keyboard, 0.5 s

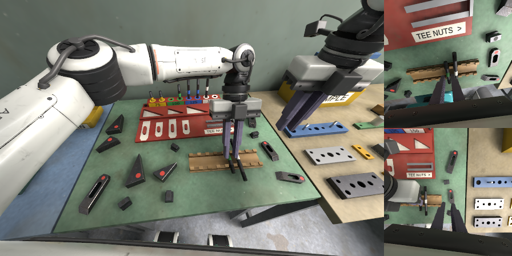R 256 252 239, 0 100 0, 100 0 -5, 18. L 121 349 210, 4 88 -47, 100 0 8, 18. Base. Head 3 48. Camera 394, 0 74 67, 100 0 0

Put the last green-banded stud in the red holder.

L> f16 x18
